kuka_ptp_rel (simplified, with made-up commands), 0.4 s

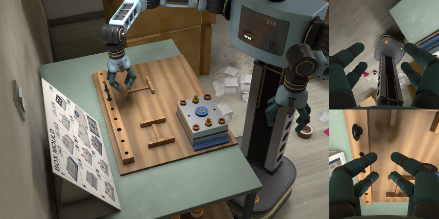R joints 99 57 -100 83 -81 86 51, 531 -330 132, 0 7 -100, -90 43 3, 20, tips 19 -18 131, 19 18 131, -19 18 131, -19 -18 131. L joints 109 66 -88 111 -75 105 -20, 420 278 247, -1 0 -100, 39 -92 0, 61, tips 19 39 131, 19 -39 131, -19 -38 131, -19 38 131. Torso joints 728. Base. Camera 1219 568 1037, -52 -51 -68, -68 73 -4

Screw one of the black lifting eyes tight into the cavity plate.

R: PTP_REL {A1 -2.46, A2 -3.56, A3 -0.41, A4 -11.64, A5 -1.30, A6 -0.51, A7 -5.62}
L: PTP_REL {A1 0.03, A2 0.09, A3 0.02, A4 0.11, A5 0.02, A6 0.01, A7 0.03}
L: GRIP(61.3)
